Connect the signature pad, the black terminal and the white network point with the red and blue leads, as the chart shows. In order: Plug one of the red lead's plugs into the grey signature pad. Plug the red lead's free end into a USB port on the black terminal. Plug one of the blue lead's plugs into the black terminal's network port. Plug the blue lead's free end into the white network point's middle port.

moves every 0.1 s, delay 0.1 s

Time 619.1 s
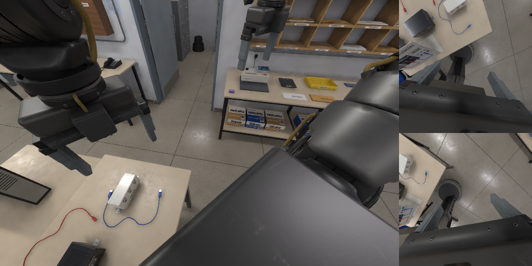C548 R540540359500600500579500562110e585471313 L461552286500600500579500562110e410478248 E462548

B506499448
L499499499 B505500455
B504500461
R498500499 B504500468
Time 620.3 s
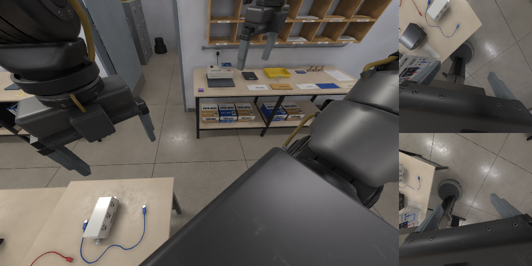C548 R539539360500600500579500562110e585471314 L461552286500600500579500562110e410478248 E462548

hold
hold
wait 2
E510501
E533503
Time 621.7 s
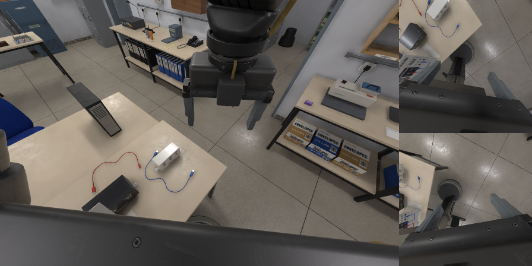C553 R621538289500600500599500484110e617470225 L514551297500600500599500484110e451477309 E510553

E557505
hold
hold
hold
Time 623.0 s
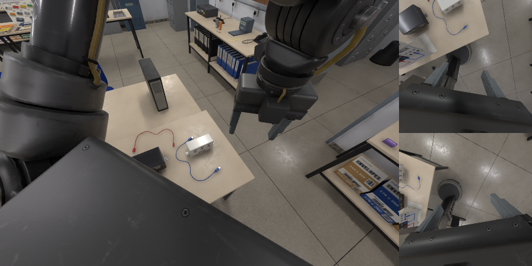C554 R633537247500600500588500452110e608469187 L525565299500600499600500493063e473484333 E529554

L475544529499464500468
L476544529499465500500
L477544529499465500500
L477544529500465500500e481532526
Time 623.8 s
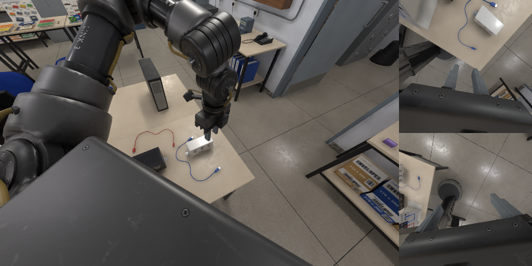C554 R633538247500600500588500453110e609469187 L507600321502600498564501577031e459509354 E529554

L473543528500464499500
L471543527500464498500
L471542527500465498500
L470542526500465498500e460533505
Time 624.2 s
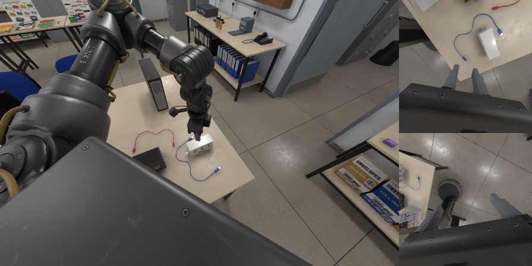C554 R633538247500600500588500452110e609469187 L494620334505600499513501599031e441530361 E529554

L471542526501465498500
L471543526501465498500
L472544526501465498500
L473544526501466499500
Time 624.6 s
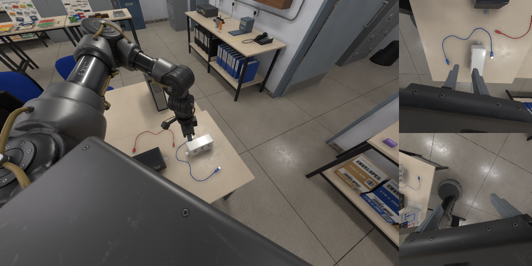C554 R633538247500600500588500452110e609469187 L484635344507600501469501595031e429540361 E529554

L473545526501466499500
L473546526501465499500
L473545526501465499500
L473544526501466500500
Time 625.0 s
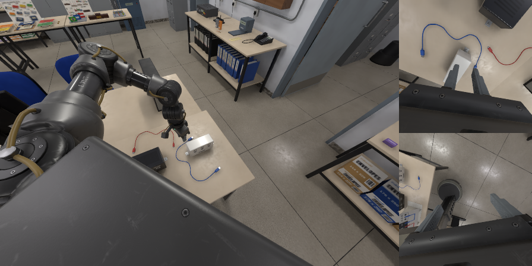C554 R633537247500600500588500452110e609469187 L472656355506600506424501565031e415556358 E529554

L472543526502466500500
L472543526502466499500
L472543527501466499500
L473544526501467500500
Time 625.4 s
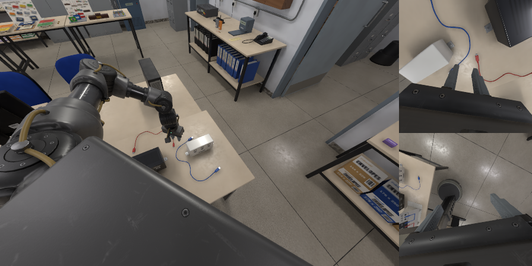C554 R633538247500600500588500452110e609469187 L460674366502600509402500522031e410567355 E529554

L477543522501472500500
L482541518501478499500
L489533512501486499500
L496524505501493500500
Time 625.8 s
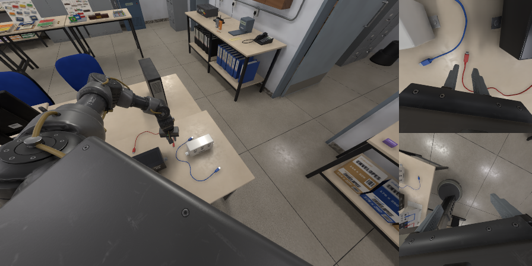C554 R633537247500600500588500452110e609469187 L452689373499600510400500491031e411575352 E529554

L501512502
hold
L501499500
hold
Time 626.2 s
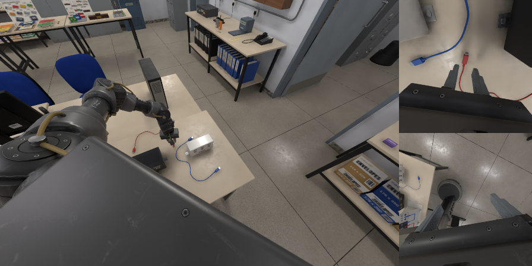C554 R633538247500600500588500452110e608469187 L451694374498599510401500487031e413579352 E529554

L500500500
L501504499
L503510497
L504516497e511509500
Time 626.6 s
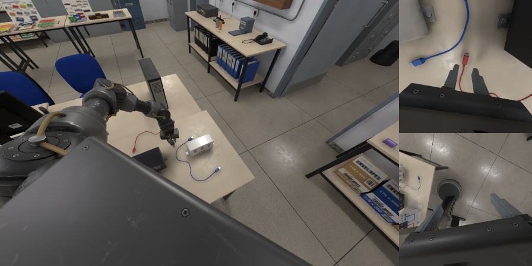C554 R633537247500600500588500452110e609469187 L452695374499599510401500487031e413579352 E529554

L503519498
L501517499
L500513499
L499508500
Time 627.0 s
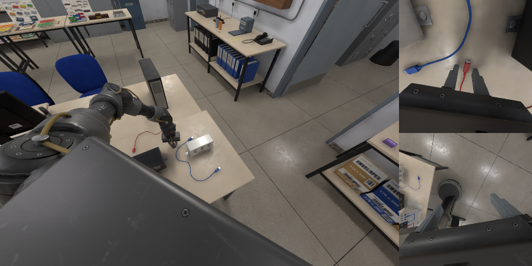C554 R633538247500600500588500452110e608469187 L452702373498599510401500487031e417584351 E529554

hold
hold
L500500500500500500469
hold
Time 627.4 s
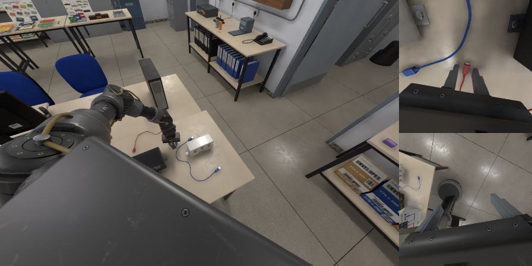C554 R633538247500600500588500452110e609469187 L452704373499599510401500487031e418585351 E529554

hold
hold
L500499500
L500490500
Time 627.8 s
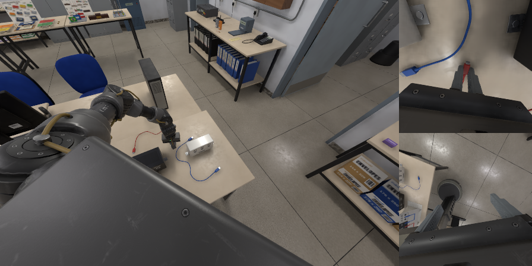C554 R633538247500600500588500452110e609469187 L452704373499599510401500487012e418585351 E529554

L500481500
L500478500
L500482500
L500489500
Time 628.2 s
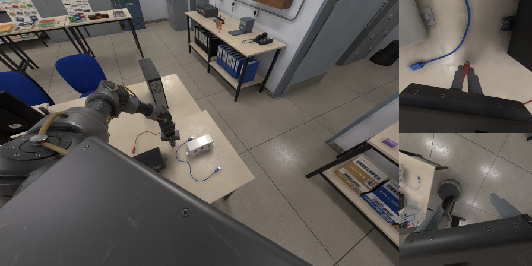C554 R633538247500600500588500452110e609469187 L452697373499599511401500487012e415581352 E529554

L499496500
hold
hold
hold
L497491502500497500500
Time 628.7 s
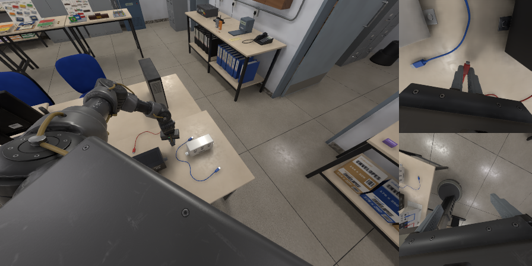C554 R633538247500600500588500452110e609469187 L452695373499599510401500487012e414580352 E529554

L491482505500493500500
L481475510500487500500
L472476514500481500500
L463476520500475500500
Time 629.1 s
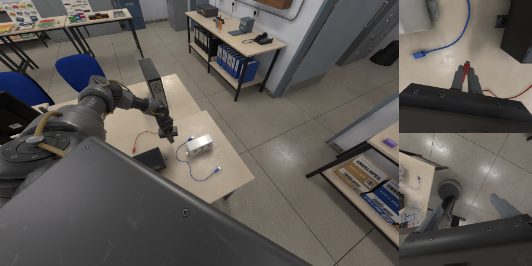C554 R633538247500600500588500452110e608469187 L447688376497599510403500474012e407574351 E529554

L456477523500470500500
L449479520500467500500e475484492
L447482515500466500500e476485491
L444485508500464501500
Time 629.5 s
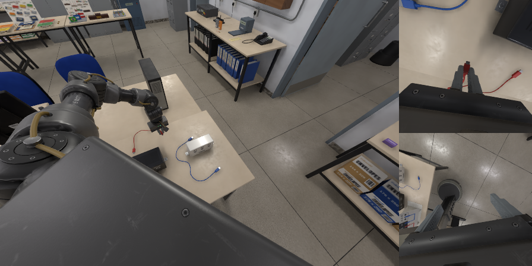C554 R633538247500600500588500452110e609469187 L429679384494599508423500437012e397568348 E529554

L443488501500464501500
L442491494500464501500
L442493490501465501500
L443496487501466501500
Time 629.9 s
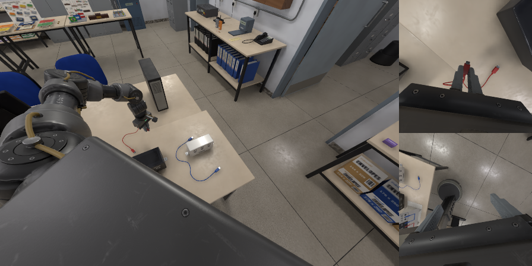C554 R633538247500600500588500452110e609469187 L406674384490599504464500407012e386565341 E529554

L443498483500466501500
L445498478500466501500
L448498473500466502500
L452499466499465503500
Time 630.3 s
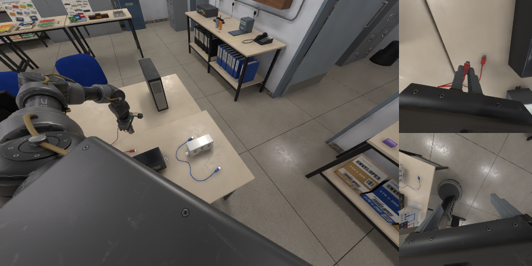C554 R633538247500600500588500452110e609469187 L383673376487599499511500401012e376562333 E529554

L458500460499464503500
L464500453498464503500
L472500449498467503500
L480501444497468503500
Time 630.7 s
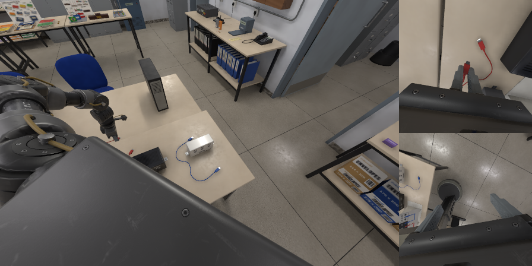C554 R633538247500600500588500452110e609469187 L368673362486599492553500415012e370560326 E529554

L488501442496470503500
L495501440496472503500
L498501439495475502500
L499502439495476502500
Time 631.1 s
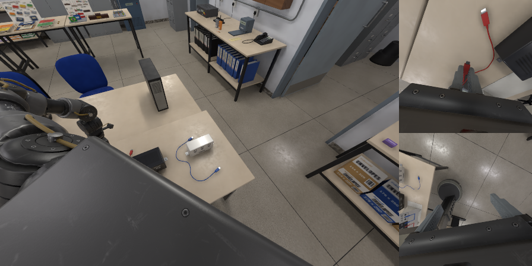C554 R633538247500600500588500452110e609469187 L362674339487597481583501445012e363555318 E529554

L498502440495476501500
L496502440496477501500
Re500500500 L493501440496478501500e492490485
L488501441496479500500
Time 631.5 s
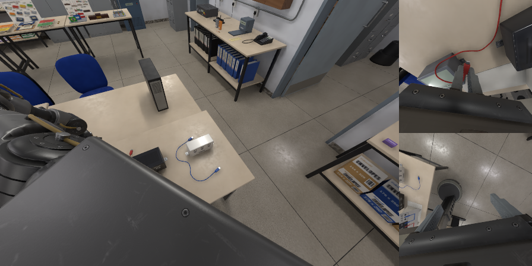C554 R633538247500600500588500452110e609469187 L361675311493595470598501479012e359549311 E529554

L485501445496481499500
L478501444496483500500
L476501448496484500500
Re500500500 L475503452497485500500e503508505
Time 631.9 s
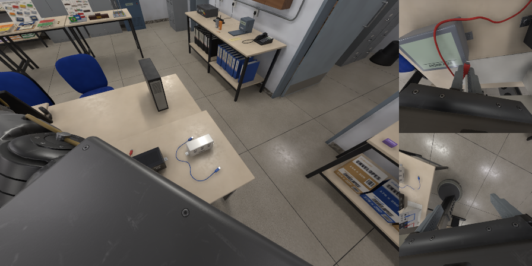C554 R633538247500600500588500452110e609469187 L355675291501594465600500502012e358547308 E529554

L476506456498485500500e504516508
L482509462499485500500
L488513471501485500500
L494520483506486501500e503531498
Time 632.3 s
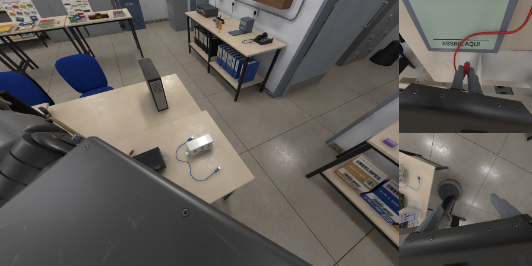C554 R633538247500600500588500452110e609469187 L345678271510592463596501527012e359556311 E529554

L497527493511487504500e501532492
L500527501514490506500
L502525508516493507500
L502517510514496506500
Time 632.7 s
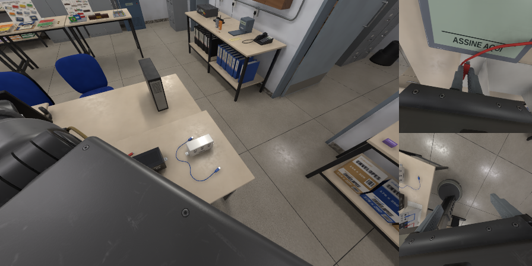C554 R633538247500600500588500453110e609469187 L344687268510596476591501541012e360565308 E529554

L501511507510498504500
L500505504
hold
hold
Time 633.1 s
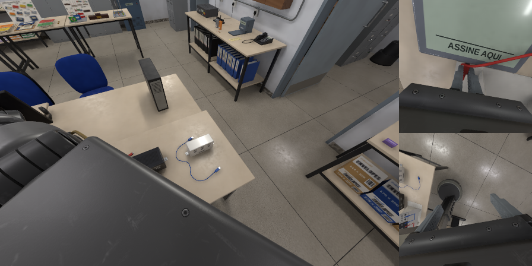C554 R633538247500600500588500452110e609469187 L344692271505599490589500545012e360571306 E529554

L501500501500500501500
hold
hold
L500500499
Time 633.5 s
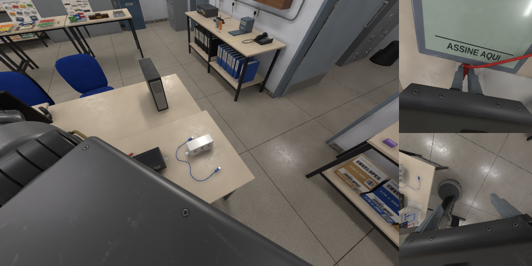C554 R633538247500600500588500452110e609469187 L345693271504599491589500545012e360571306 E529554

hold
hold
hold
L500500499
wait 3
L502494495495500497500
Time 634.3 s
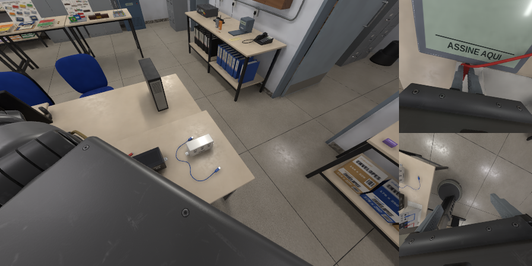C554 R633538247500600500588500452110e609469187 L345693271504599490589500545012e360571306 E529554

L503488489490501495500
L499485486489502495500
L493486486491504495500
L485491490496506498500
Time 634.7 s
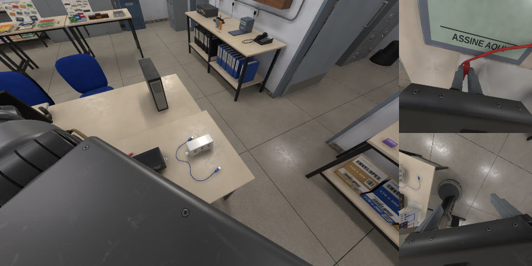C554 R633538247500600500588500452110e609469187 L345688266510597479590500543012e359567307 E529554

L480496496501508500500
L483503506505511502500
L490507513508512503500
L503507515508512503500
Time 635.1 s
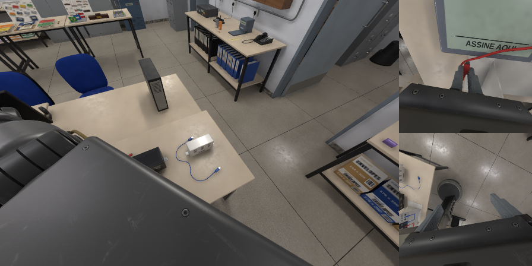C554 R633537247500600500588500452110e609469187 L338687266507598480595500531012e359568306 E529554

L513503514505511502500
L520501514503511501500
L524500513501510500500
L523500512499508500500
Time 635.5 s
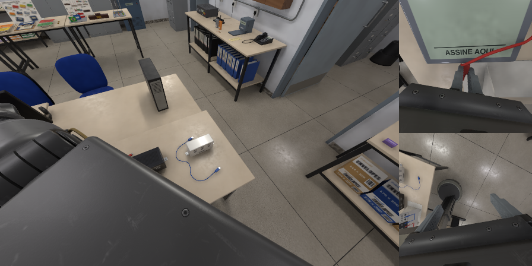C554 R633538247500600500588500452110e609469187 L343689272502599486599500515012e359566308 E529554

L520500510499506500500
L510502503499499500500
L501505497500492499500
L495506493501487499500
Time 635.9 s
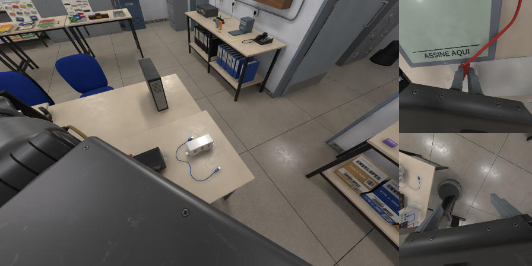C554 R633538247500600500588500452110e608469187 L350689275501599484599501512012e360563310 E529554

L493505493502485500500
L492505494502484501500
L492505496503484501500
L494504498503486501500
